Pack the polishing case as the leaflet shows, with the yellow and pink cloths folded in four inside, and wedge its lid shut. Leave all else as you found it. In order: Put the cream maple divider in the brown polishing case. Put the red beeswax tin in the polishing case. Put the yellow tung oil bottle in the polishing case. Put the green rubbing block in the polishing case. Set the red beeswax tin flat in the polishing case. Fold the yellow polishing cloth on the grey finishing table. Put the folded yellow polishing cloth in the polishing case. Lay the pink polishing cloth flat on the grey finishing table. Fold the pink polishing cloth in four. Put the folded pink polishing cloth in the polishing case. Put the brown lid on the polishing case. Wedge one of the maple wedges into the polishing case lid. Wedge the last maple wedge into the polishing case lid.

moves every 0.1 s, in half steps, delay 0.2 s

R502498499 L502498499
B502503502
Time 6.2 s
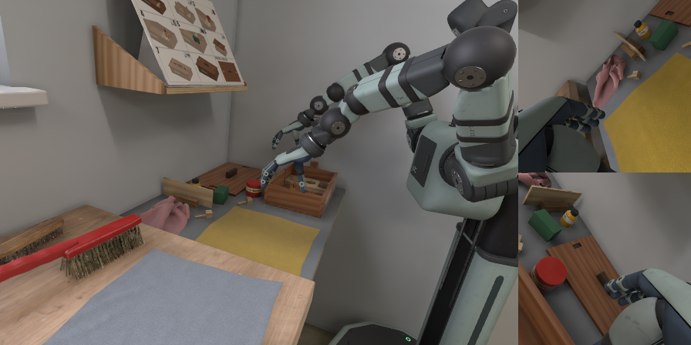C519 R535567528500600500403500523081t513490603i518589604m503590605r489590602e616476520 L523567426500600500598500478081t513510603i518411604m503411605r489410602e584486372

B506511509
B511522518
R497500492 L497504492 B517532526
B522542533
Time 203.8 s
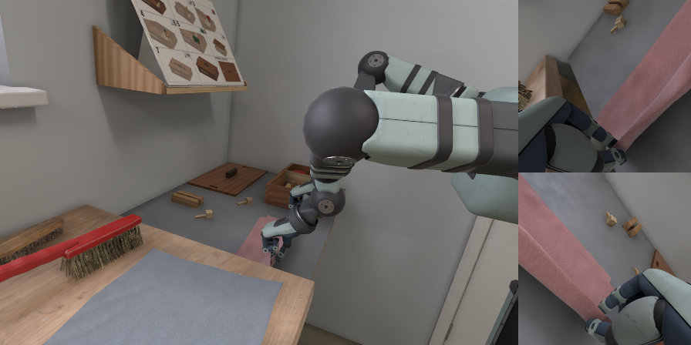C519 R542602457501600500406501535000t513532603i515545604m506538552r492536547e583489471 L520603397501600500593500464000t512471605i514459605m505462552r492464547e527512338

R518526493 L518526493
R509508498 L509508498
hold
hold
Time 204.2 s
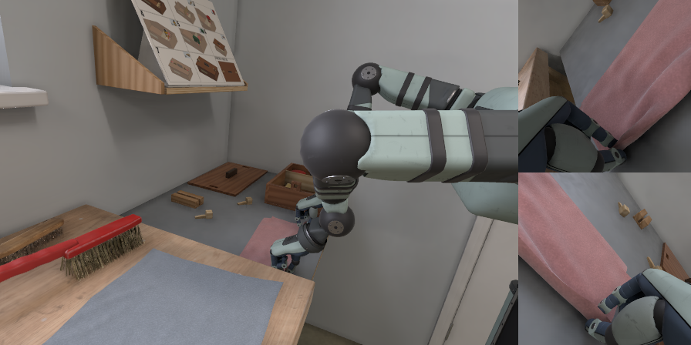C519 R546609455500600500406500535000t513532603i515545604m506538552r492536547e580497471 L525610396500600500593500464000t512471605i514459605m505462552r492464547e527519340

hold
hold
L500500500
hold
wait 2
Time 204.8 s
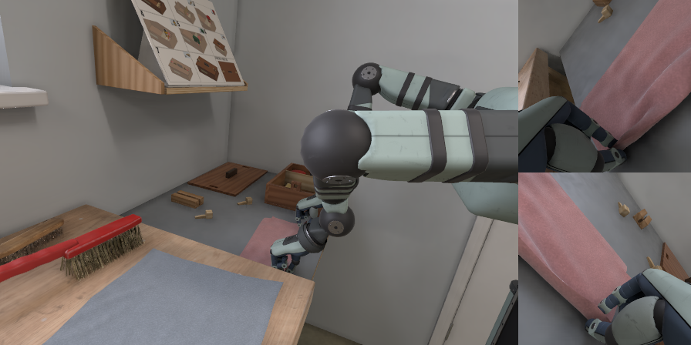C519 R546609455500600500406500535000t513532603i515545604m506538552r492536547e580497471 L525610396501600500593500464000t512471605i514459605m505462552r492464547e527519340

R508500497t501510496 L508498497t502483494
R515500493t500505498i500497498m500499502r500499502 L515498493t501490496i501507496m500501503r500501502
R519498492t500495501i499506501m500497505r500499504 L518498493t500501499i499493500m500502506r500501504
R521498494t500489501i498512501m499499506r500500506 L519498495t500508499i498485500m500501509r500502508
R518498493t500488502i498513502r500500506 L521496494t500510500i498484500
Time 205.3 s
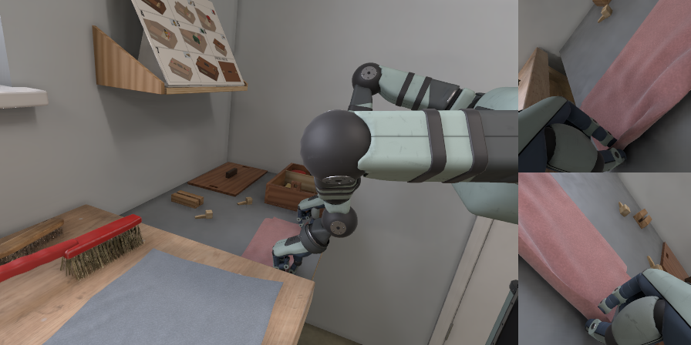C519 R549609454500600500406501535000t513532603i514546604m506537554r492535549e580497470 L527610395501600500593500464000t512470604i514457605m505463555r492465549e528519340

R518496493t500491501i499511501m500500503r500499504 L519496492
R518496493t500497500i499508501m500500502r500499503 L518498493t501504500i500495500m500500502
R516498495i500506501m500500502 L516498495t500501500
R510498497i500499500m500500502 L512498496
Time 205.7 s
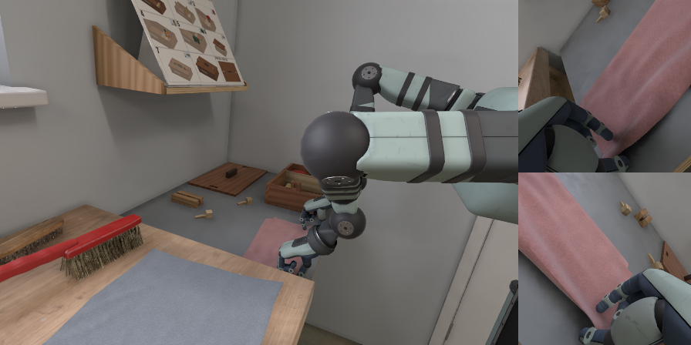C519 R552609453500600500406501535014t513521605i513559605m505536559r492534555e580497470 L531610393501600500593500464014t512479604i512442605m505463562r492466555e528519341

Rm500500502
Ri500496499m500500502 L503498500
R502500499
R502498499t500498500i500501500 Lt500502500i500498500
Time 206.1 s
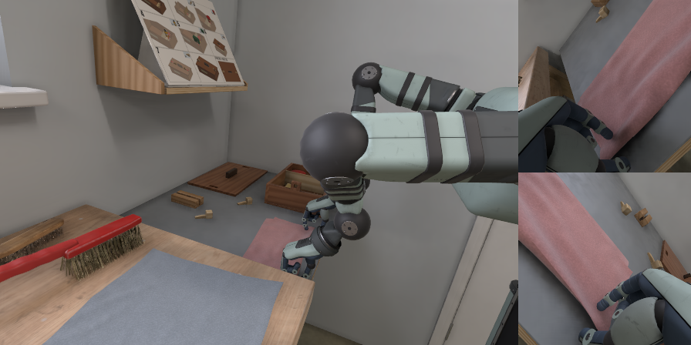C519 R553609453500600500406501535014t513521604i513559605m505536562r492534556e580497470 L532610393501600500593500464014t512480604i513442605m505463563r492466555e528520342

R502474499t500495500i500504500 L503478500t500505500i500495500e502492499
R500440497500498500500t500491500i500508500 L503448500t500509500i499491500e498466504
R484432490500480500500t500491500i500508500 L507436512500516500500i500492500e496440498
R464446480500454500500t500494500 L511442532498538501500e499440483
R447466476498438501500e534476537 L512460547498552501500
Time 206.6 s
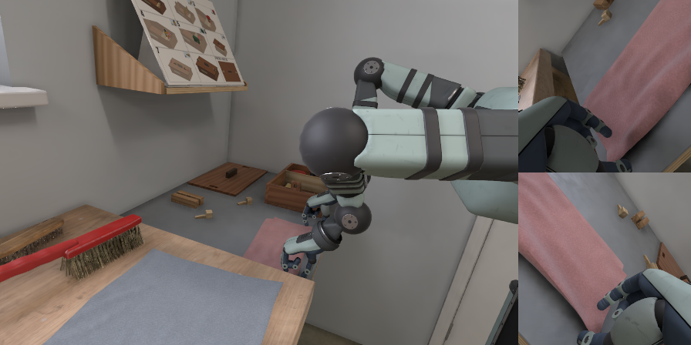C519 R553601452501600500406501533022t513516604i513564605m505536562r492534556e583488471 L532603394501600500593500463023t512485604i513436605m505463563r492466555e527513342

R442484475498434501500e522500531 L511480552500558500500
R443494474498432501500 L511492555503560500500
R445498472498432501500 L510496554503560500500
R445500472498432501500 L511500552501562502500
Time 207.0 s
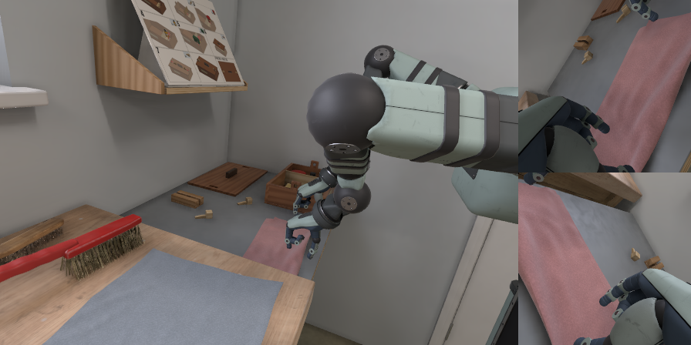C519 R543595448500600500400500496028t513511604i513567605m505536562r492534556e588485476 L534597402500600499576499435028t512488604i513433605m505463563r492466555e527508337

R445500472500434500500 L512504554501562502500
R445502472500434500500 L512510554500560500500
R445504472498434501500 L511518552500558500500
R448510473498434501500 L509522544503550500500e500522528
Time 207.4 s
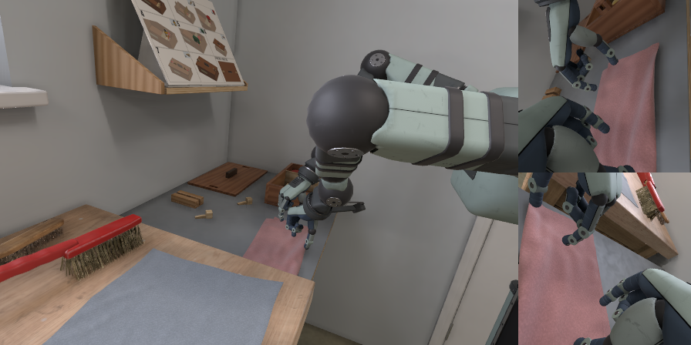C519 R530595441500600500417500444028t513511604i513568605m505536562r492534556e583490473 L537597415500600500536500407028t512489604i513432605m505463563r492466555e527509337

R449516472498434501500 L509520534503538500500e500522526
R456520474500444500500 L507512518500522500500e499514518
R465520479500458500500 L505506506500510500500
R480514488500474500500 L503500500
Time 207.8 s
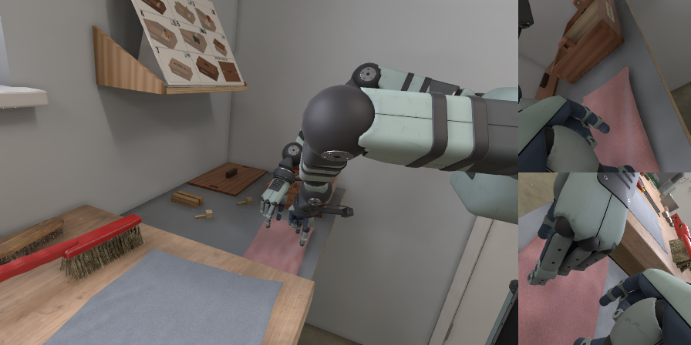C519 R518598436500600499453500412028t513511604i513568605m505536562r492534556e576503465 L538601424500600500504500400028t512489604i513432605m505463563r492466555e527512343

hold
hold
R503498500498500501500
hold
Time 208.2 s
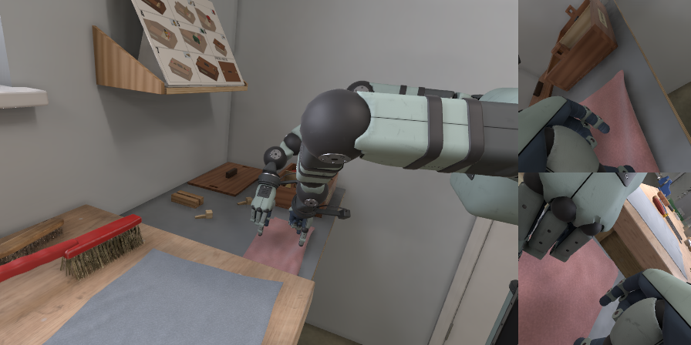C519 R514601434500600500467500406028t513511604i513568605m505536562r492534556e574509463 L538602424500600500501500400028t512489604i513432605m505463563r492466555e527513343

hold
R504520499 L502522499
R506540498503502500500 L502540499498498501500
R504540499 L502540499
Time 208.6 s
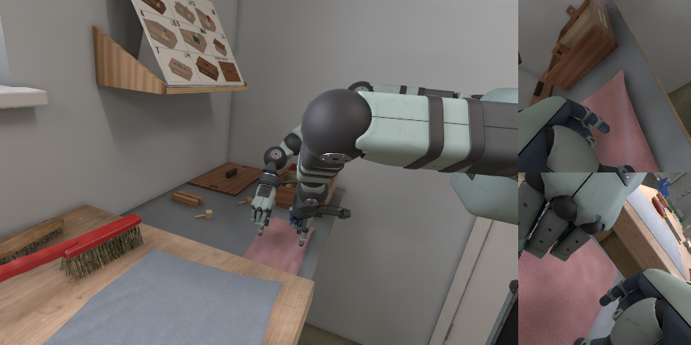C519 R513601434500600499467499405028t513511604i513568605m505536562r492534556e574511463 L538602424500600500501500400028t512489604i513432605m505463563r492466555e527514343

R503526500 L500528500
R503520500 L502522499
R503516498 L503516500
R504510499
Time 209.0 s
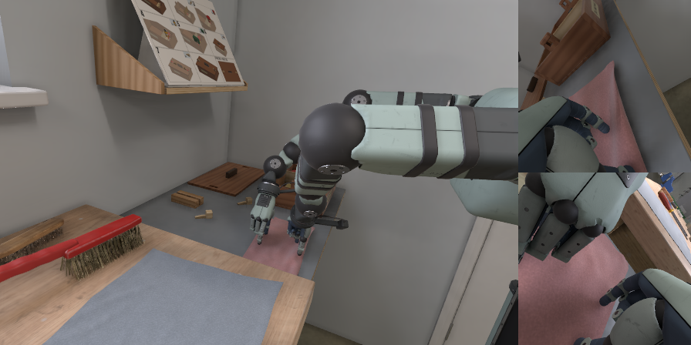C519 R514609434500600500467500406028t513511604i513568605m505536562r492534556e574517462 L538610424500600499502499400028t512489604i513432605m505463563r492466555e528518345

L502504499
hold
Lt501500501
Rt500503500i500499500 Lt501498501i500502501
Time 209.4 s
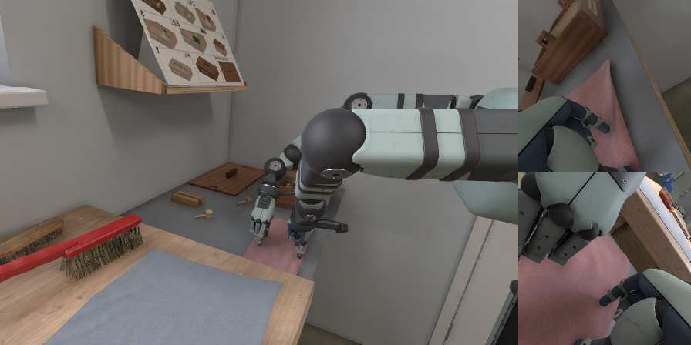C519 R514609434499600500467500406028t513510604i513567605m505536562r492534556e574517462 L538611424499600500502500400029t512489604i513433605m505463563r492466555e528519345

Rt500506500i500495500 Lt501495500i500505500
hold
Lt501495500i500505500
Rt500505500i500495500 Lt501495500i500505500
Rt500505500
Lt500495500i500505500
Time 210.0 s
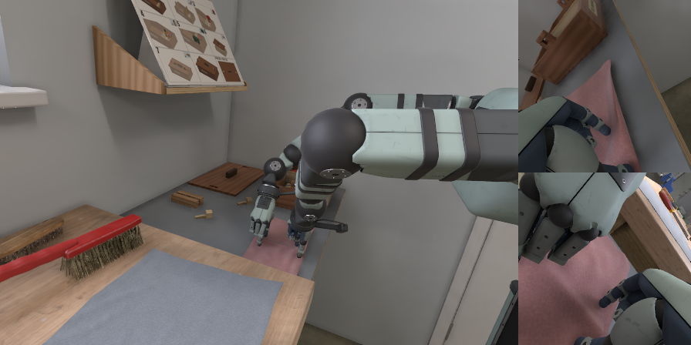C519 R514609434499600500467500406025t513513604i512565605m505536562r492534556e574517461 L538611424499600500502500400024t512487604i513436605m505463563r492466555e528519345

Ri500496500 Li500505500
Rt500505500i500495500 Lt500495500i500506500
Lt500495500i500506500
Rt500505500 Lt501495500i501507500
Rt500505500i501495500 Lt501495500i501507500
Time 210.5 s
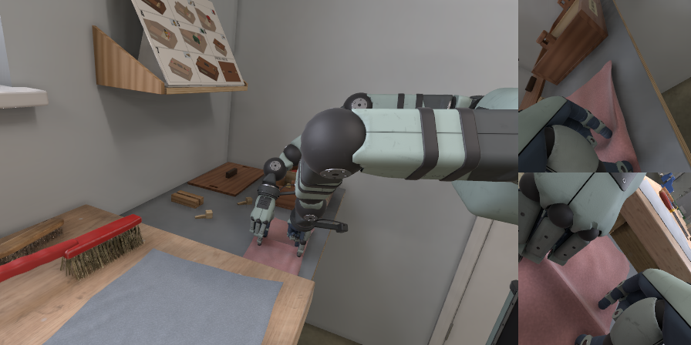C519 R514609434499600500467500406021t513515605i512562605m505536562r492534556e574517461 L538611424499600500502500400018t512483605i512441606m505463563r492466555e528519345

Rt500505500 Lt500494500i501508500
Rt499505500i500495500 L502506496499500498500t500494500i501509499
Rt499506500i500495500 Lt500494500i501510499
Ri500495500 Lt500494500i501510499
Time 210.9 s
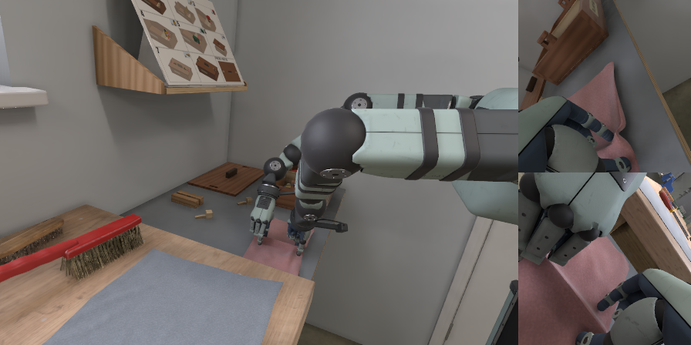C519 R514609434499600500467500406017t513518605i513559605m505536562r492534556e574517461 L538611424499600500502500400011t512478605i512445607m505463563r492466555e528519345

Rt499506500i500495500 Lt500494500i500504499
Rt499506500i501494500 Lt500493500
Rt499506500i501494500 Lt500493499
Rt499507499i501494500 Lt500492499
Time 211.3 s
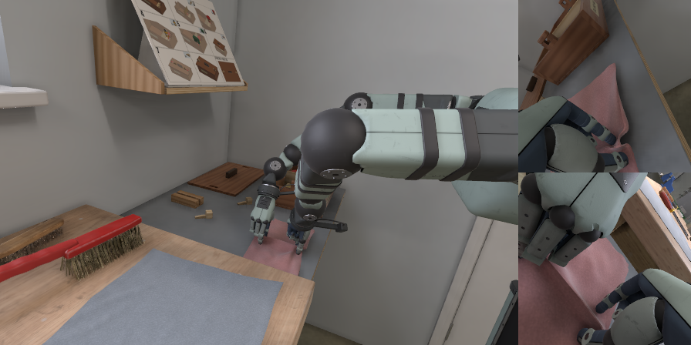C519 R514609434499600500467500406013t514521605i512556606m505536562r492534556e574517461 L538611424500600500502500400005t512474605i513450607m505463563r492466555e528519345

Rt499508499i501494500 Lt500492499i500502499
Ri501493500
Rt499506499i501493499 Lt500493500
Rt498505500i500498499 Lt501495499i501505499
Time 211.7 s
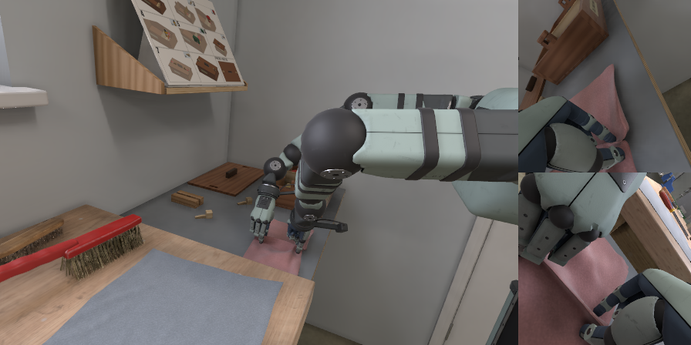C519 R514609434499600500467500406005t514526605i513551606m505536562r492534556e574517461 L538611424500600500502500400000t512468605i513450606m505463563r492466555e528519345

Rt498505500 Lt502490496i502511497m500500498r500500499
Rt499506499 Lt502484493i503518494m500500497r500500497
Rt499504498i501493498 Lt502483493i503518494
R504512502t499509496i502486496m500500498r500500498 Lm500500497
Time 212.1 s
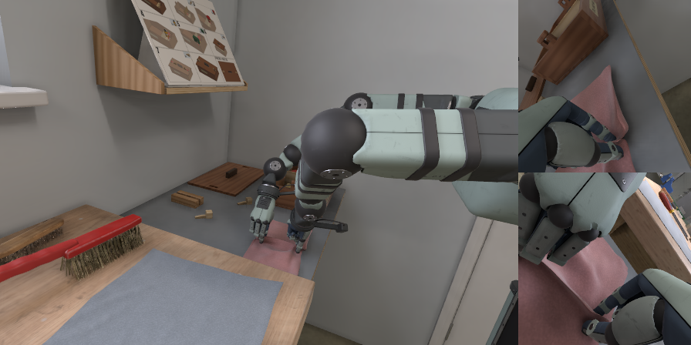C519 R514609434499600500467500406000t514531605i513549606m505536562r492534556e574517462 L538611424500600500502500400000t512465605i513451606m505463562r492466555e528519345

Rt500513495i503481494m500500497 Lm500500497r500500498
Rt500514495i503483494r500500497 Lr500500498
R505506503m500500497 L502500496m500500497r500500498
R505476503m500500497r500500498 L502470496r500500498
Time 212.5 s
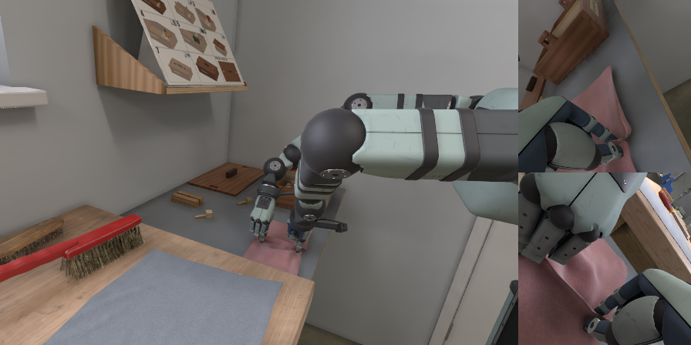C519 R514609433499600500467500406000t514531604i514546606m505537560r492534554e574517461 L538611424500600500502500400000t512465605i514453606m505463558r492466552e528519345

R505440503r500500498 L502434496m500500497r500500498
R504408502m500500497r500500498 L502404499r500499498
R506396501r500500498 L504394499500502500500m500500498r500499498e501436482
R504394499m500500497r500500498 L503394498m500499498e504438479
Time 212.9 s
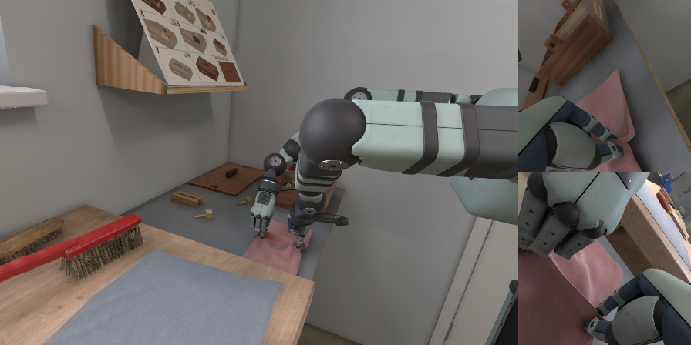C519 R514601434500600500467500406000t514531605i514545606m505537557r492534551e575506463 L538602424500600499502499400000t512465605i514453606m505463555r492466549e527510343

R504396499r500500498 L502396499r500499499e508436481
R507400502499504498500r500500498 L503396498499506498500e512434483
R514398504499512498500m500501498r500501498 L509392495500516500500r500499499e515434478
R533404507499526498500 L523398487500536500500e516444475
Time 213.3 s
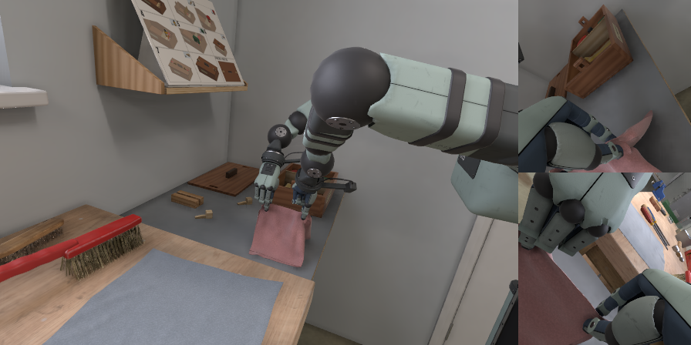C519 R515579434500600501466500406000t514531605i514545606m505537554r492534549e579489464 L538580424500600500501500400000t512465605i514453606m505462553r492465548e529496338

R550412509500542500500 L532406479500552500500
R563424511500554500500r499501499e576408519 L535420477500560500500
R567434513502560499500e584418515 L537436478498560501500
R571438515500562497500e586424505 L535446480498558501500
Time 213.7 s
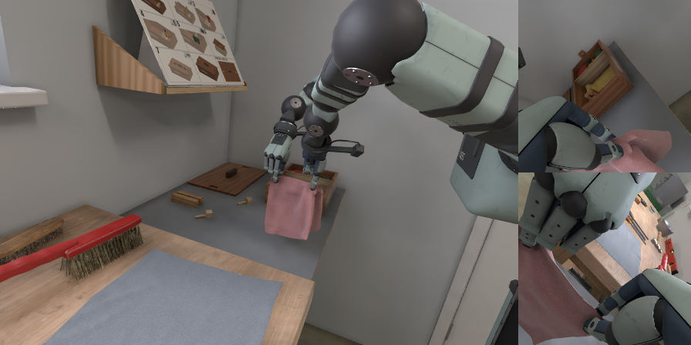C519 R520562435500600500450500414000t514531605i514545606m505538553r492535547e588473466 L541561421500600500478500402000t512465605i514453606m505462553r492464547e532486333

R570440514500562500500e588428491 L532448479499556498500
R563446511500554500500 L529452482499548498500
R550456509500544500500 L524462486500538500500
R529476505500526500500 L514480492500522500500
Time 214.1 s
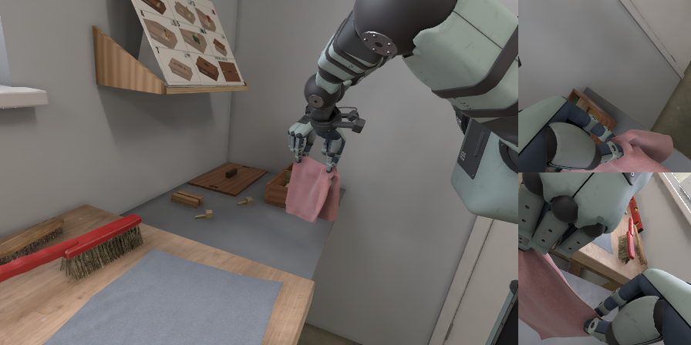C519 R537547439500600500414500449000t513531604i514545606m505538553r491536547e612452466 L549547416500600500436500424000t513465605i514453606m505462553r492464547e536478333

R510492503 L505494496
hold
hold
L503500498 B500500499
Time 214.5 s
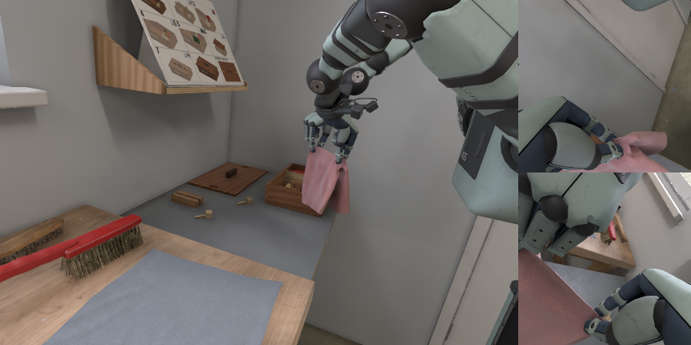C519 R542542439500600500407500463000t513531604i514545606m505538553r491536547e617449464 L551543415500600500426500433000t512465605i514453606m505462553r492464547e537476334

B502500494
B505500484
B508500472
B512500461
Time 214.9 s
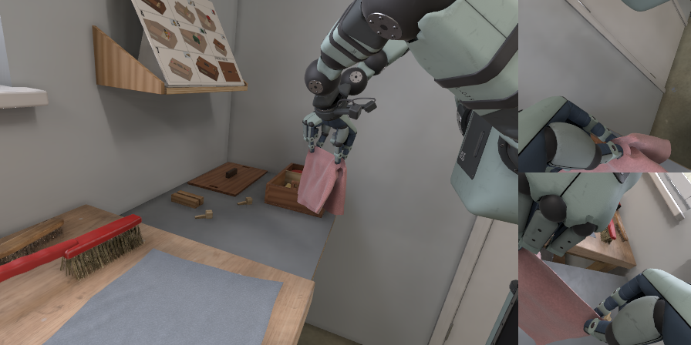C519 R542542441500600500407500464000t513531604i514545606m505538553r491536547e618449465 L552543416500600500425500434000t512465605i514453606m505462553r492464547e535476336

B515500450
B518500441
B520499434
R504498498500500500500 B522499427
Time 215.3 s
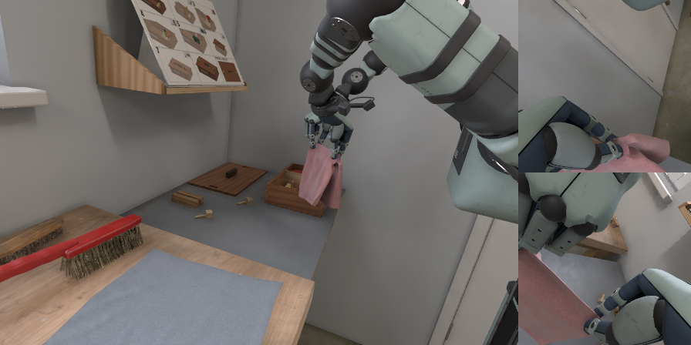C519 R545543452500600500404500473000t513531605i514545606m505538553r491536547e622449468 L551543427500600500419500442000t512465605i514453606m505462553r492464547e528476348

B523499424
B524499421
B524499420
B523499421
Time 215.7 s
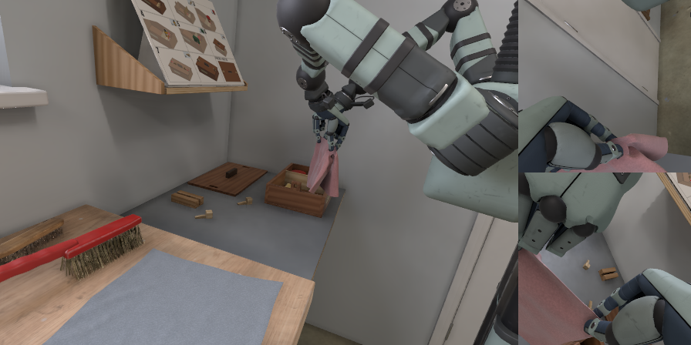C519 R556543477500600500400500497000t513531604i514545606m505538553r491536547e636449475 L556543451500600500407500463000t512465605i514453606m505462553r492464547e513476384

B523499424
B521499429
B519499435
B517499443
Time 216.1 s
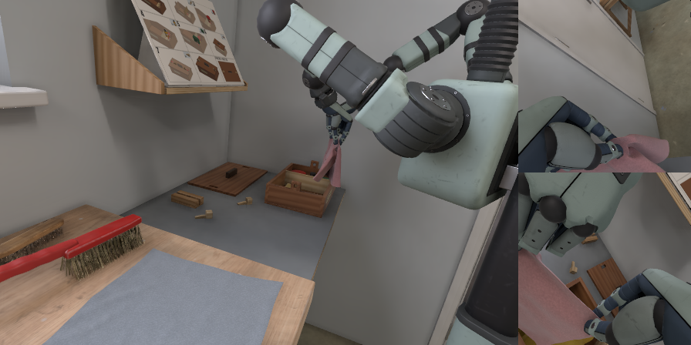C519 R572543498500600499402500520000t513531604i514545606m505538553r491536547e649449477 L566543473500600500401500485000t512464605i514452606m505462553r492464547e509476416

B515500452
B511500463
B507500475
B504500487
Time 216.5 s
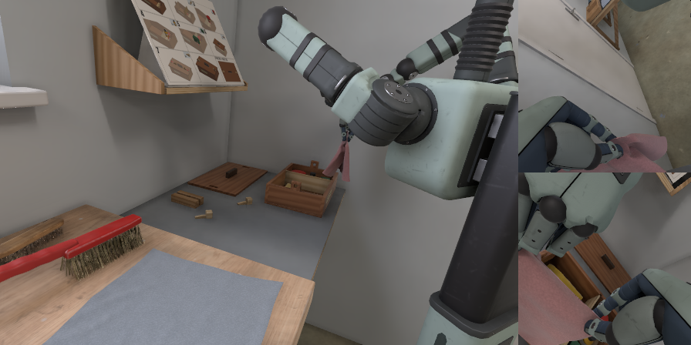C519 R586543511500600499407500535000t512531604i514545606m505538553r491536547e658449477 L576543486500600499400500501000t513464605i514452606m505462553r492464547e510476438

hold
hold
hold
hold
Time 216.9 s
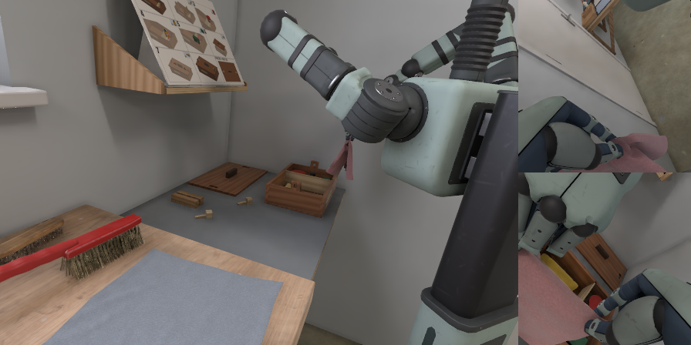C519 R589543512500600499408500539000t512531604i514545606m505538553r491536547e659449477 L579543488500600500400500505000t513464605i514452606m505462553r492464547e510476441

hold
hold
hold
hold
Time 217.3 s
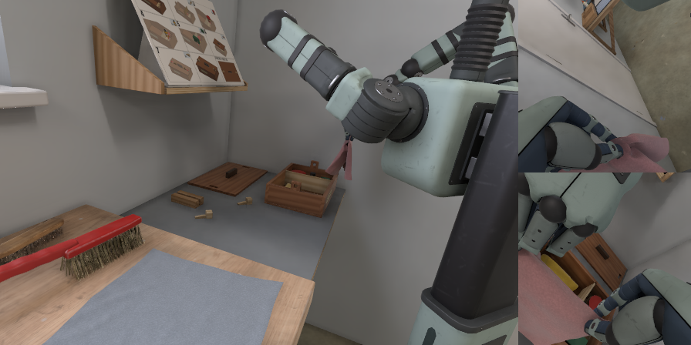C519 R589543513500600499408500539000t512531604i514545606m505538553r491536547e659449477 L578543489500600500400500505000t513464605i514452606m505462553r492464547e510476441

E508502
E532506
E565511
E596516
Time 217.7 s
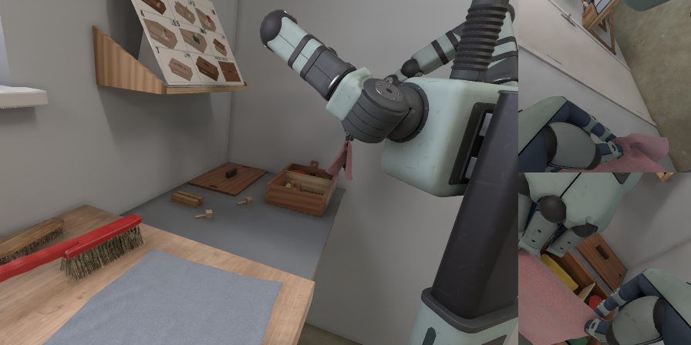C519 R589543512500600499408500539000t512531604i514545606m505538553r491536547e659449477 L578543488500600500400500505000t513464605i514452606m505462553r492464547e510476441

E613519
E611519
E589515
E555509
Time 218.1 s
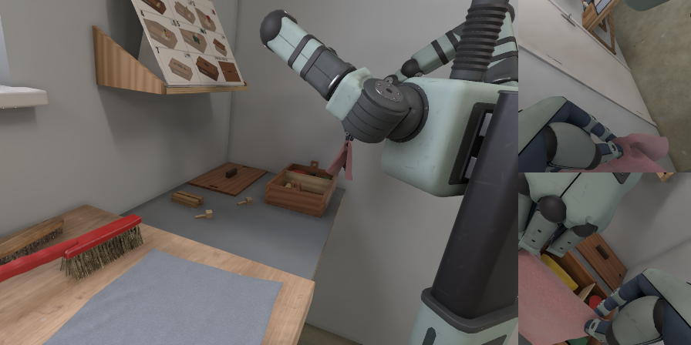C519 R589543513500600499408500539000t512531604i514545606m505538553r491536547e659449477 L578543489500600500400500505000t513464605i514452606m505462553r492464547e510476441

hold
hold
hold
hold
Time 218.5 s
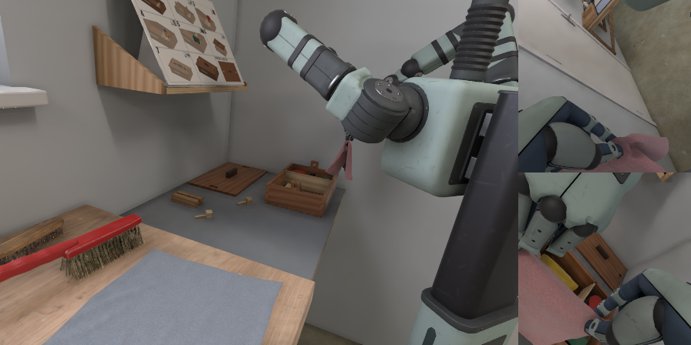C519 R589543512500600499408500539000t512531604i514545606m505538553r491536547e659449477 L578543488500600500400500505000t513464605i514452606m505462553r492464547e510476441

hold
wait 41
R499528496 L501528496
R496556493 L503560494
R496574493 L503578494
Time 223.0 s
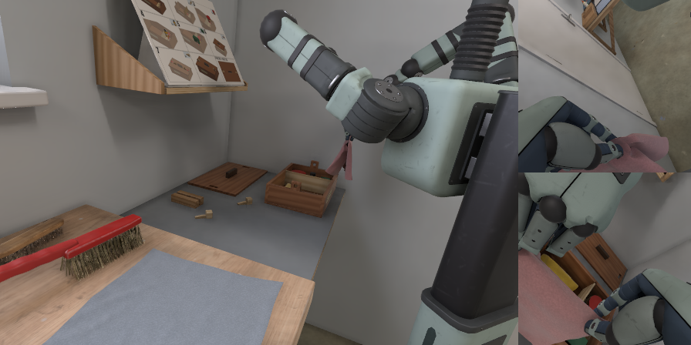C519 R589543513500600500408500539000t512531604i514545606m505538553r491536547e659449477 L578543489500600500400500504000t513464605i514452606m505462553r492464547e510476441

R491578494 L500582494
R479574499 L484576502
R462560507503500500500 L466562509
R442542516 L445542519
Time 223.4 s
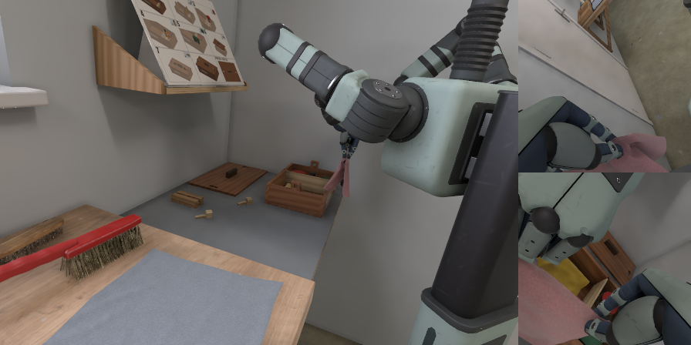C519 R586561512500600499408501539000t512531604i514545606m505538553r491536547e650458488 L578562488500600499400500505000t513464605i514452606m505462553r492464547e510484446

R430528523 L432528526e484522496
R430524526 L430522526
R432528526 L432526526
R438532523 L438532526
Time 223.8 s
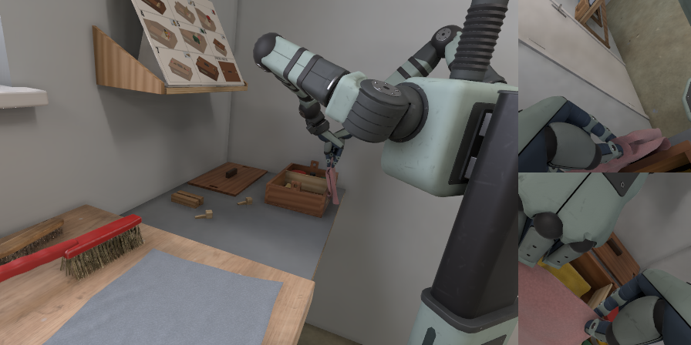C519 R572568517500600500408500539000t512531604i514545606m505538553r491536547e637466493 L564570493500600499400500505000t513464605i514452606m505462553r492464547e507489445

R442538522 L445538525
R448542519 L448542522
R452546517 L451546519501500501500
R456548516 L458550517
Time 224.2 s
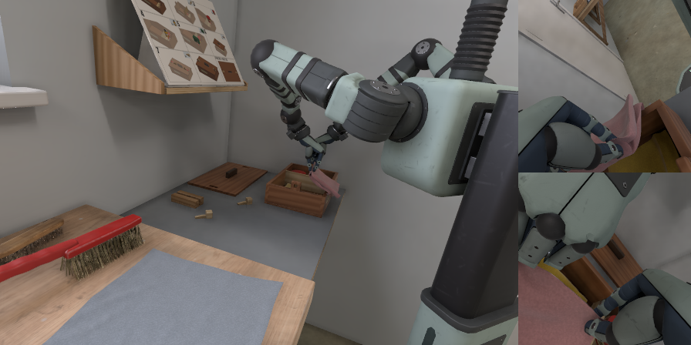C519 R559577523500600500408501539000t512531604i514545606m505538552r491536547e627477495 L551578499500600499400500505000t513464605i514452606m505462553r492464547e507493447

R462550516 L463550515
R470550513 L468550513
R475550509 L472548512
R477548506 L479548510
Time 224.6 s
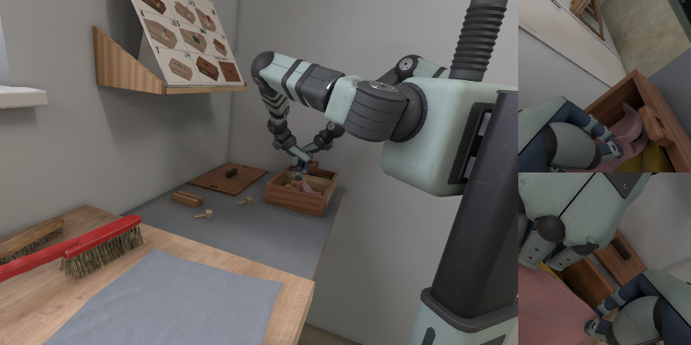C519 R550588526501600500408501539000t512531604i514545606m505538553r491536547e619489497 L542589502500600500400500505000t513464605i514452606m505462553r492464547e508499450

R480548506 L482548507
R482546507 L483546506
R485540507 L486542506
R493522501 L492524503
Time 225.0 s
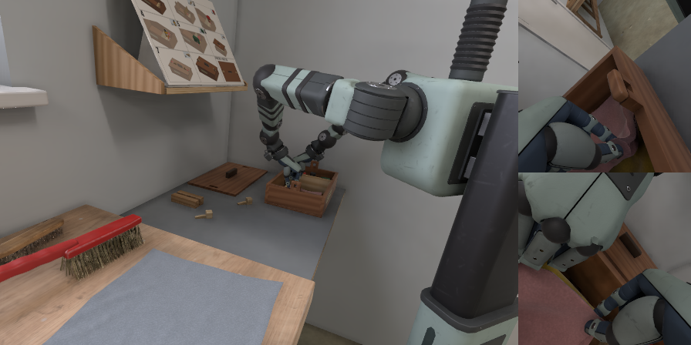C519 R545598528500600500408501539000t512531604i514545606m505538553r491536547e614501497 L538600504500600500400500505000t513464605i514452606m505462553r492464547e510507453

R500506500
R503498497501498501500
R503498497
hold
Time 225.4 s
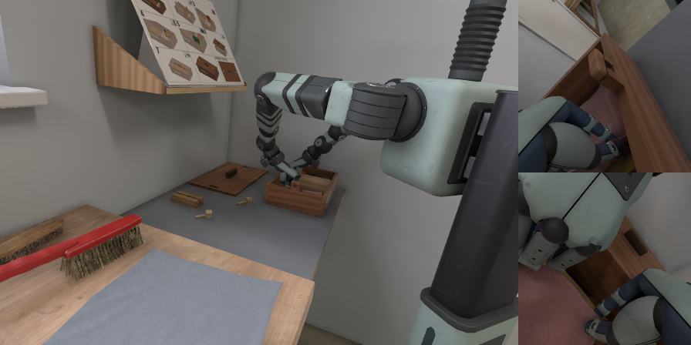C519 R544601529500600500408500539000t512531604i514545606m505538553r491536547e613505497 L536603505500600500400500505000t513464605i514452606m505462553r492464547e511510454

hold
Lt502484494
Rt501507497i501494497m500500502r501499502 Lt501493497i501508496m500500502r500501502
Rt501494500i499507500m500499504r501498505 Lt500508500i499495499m500501505r500502505
Rt501486500i499516500m500499508 Lt500518499i499487499m500502507r500503506
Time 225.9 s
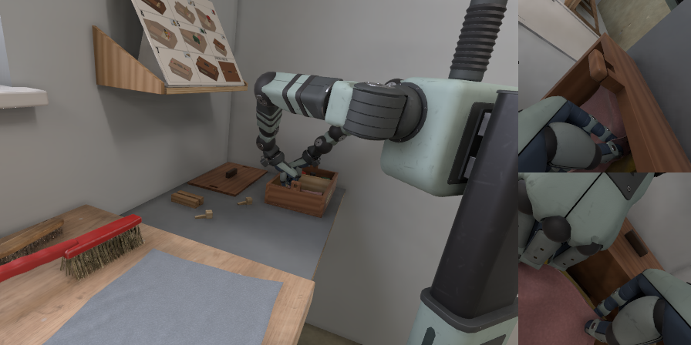C519 R544602529500600500408500538000t512531604i514545606m505538553r491536547e613505497 L536603505499600500400499505000t513465605i514452606m505462553r492464547e511510454

Rt500484501i498517500m500499505r500499505 Lt500520500i498485500m500501507r500502506
Rt500489500r500500505 Lt500514499r500500505
Ri500505500m500500502 Lt500506500i499495500
Rt500499500 Lt500501500i500499500m500500502
